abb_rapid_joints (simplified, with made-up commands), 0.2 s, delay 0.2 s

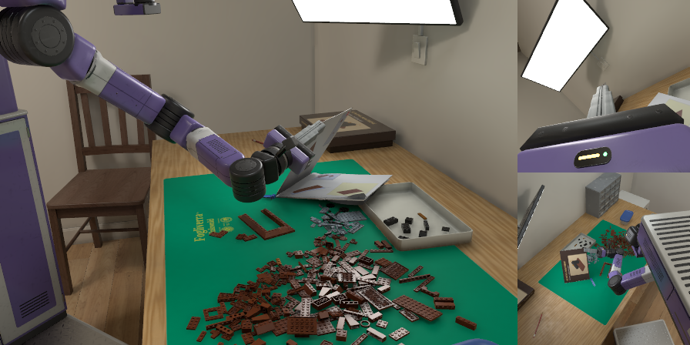R joints 93 -54 -71 100 50 -106 117, 714 452 208, 14 97 22, 85 0 -53, 0. Torso joints 391. Camera 1270 -593 528, -54 77 -34, 82 56 -4
MoveAbsJ [93.1,-54.0,-70.8,99.9,49.9,-106.2,116.9], v10, fine, tool0;
g_MoveTo 0.0;
Set_torso [391.2];

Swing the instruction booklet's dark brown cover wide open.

MoveAbsJ [72.8,-40.6,-72.3,112.8,67.2,-97.5,105.8], v500, fine, tool0;
g_MoveTo 14.0;
